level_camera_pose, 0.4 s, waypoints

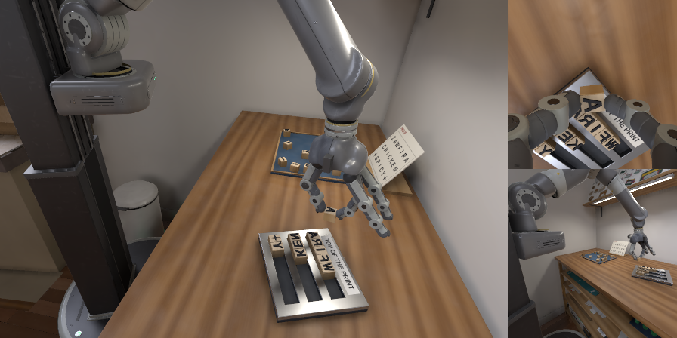R 191 390 480, 9 99 -5, 84 -10 -54, 23, tips 0 -24 176, 30 111 168, 0 22 178, -30 114 166. Base. Camera 484, 3 53 85, 100 -5 0
R548597370509599495584490446023t500500500i500500500m500500500r500500500 B500500500

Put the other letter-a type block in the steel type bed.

R544598343512599499598488485009t500503498m500495498r500502499
